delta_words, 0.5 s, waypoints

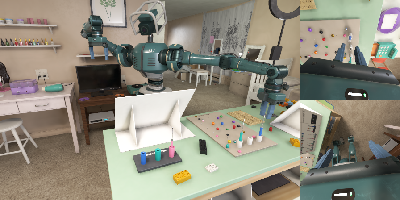R -319 100 1044, 0 100 0, -88 0 47, 110. L 564 344 714, 0 100 0, 8 0 -100, 30. Base. Camera 504, 0 35 94, 100 1 0

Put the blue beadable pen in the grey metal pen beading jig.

R right 0 L down 66 tipaway 0 B500500500
